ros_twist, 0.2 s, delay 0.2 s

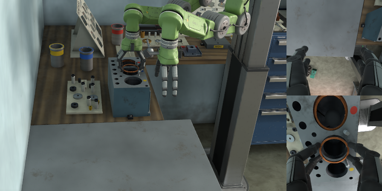R 493 114 172, 0 0 -100, -100 8 0, 65, tips 19 -40 147, 18 41 146, -18 40 146, -18 -41 147. L 417 481 291, 0 0 -100, 0 -100 0, 126, tips 18 74 147, 18 -74 147, -18 -74 147, -18 74 147. Base. Camera 745 1770 1017, -16 -85 -51, -99 15 6

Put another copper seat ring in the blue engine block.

right_twist: {linear: {x: -0.001, y: 0.000, z: -0.002}, angular: {x: 0.00, y: 0.00, z: 0.00}}
right_gripper: {position: 0.066}
right_thumb: {thumb_x: 0.002, thumb_y: -0.028, thumb_z: 0.003}
right_index: {index_x: 0.000, index_y: 0.038, index_z: 0.003}
right_middle: {middle_x: 0.000, middle_y: 0.040, middle_z: 0.003}
right_ring: {ring_x: 0.000, ring_y: -0.039, ring_z: 0.003}
left_twist: {linear: {x: 0.000, y: 0.000, z: 0.000}, angular: {x: 0.00, y: 0.00, z: 0.00}}
left_gripper: {position: 0.126}
left_thumb: {thumb_x: 0.000, thumb_y: 0.000, thumb_z: 0.000}
left_index: {index_x: 0.000, index_y: 0.000, index_z: 0.000}
left_middle: {middle_x: 0.000, middle_y: 0.000, middle_z: 0.000}
left_ring: {ring_x: 0.000, ring_y: 0.000, ring_z: 0.000}
cmd_vel: {linear: {x: 0.000, y: 0.000}, angular: {z: 0.00}}
